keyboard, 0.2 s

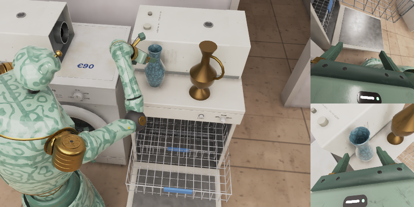R -36 870 1009, 47 65 60, 78 1 -63, 81. L -316 1397 811, 74 61 -28, -22 -16 -96, 110. Camera 1420, 0 77 64, 100 -1 0

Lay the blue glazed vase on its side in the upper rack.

R> d13 f19 w21
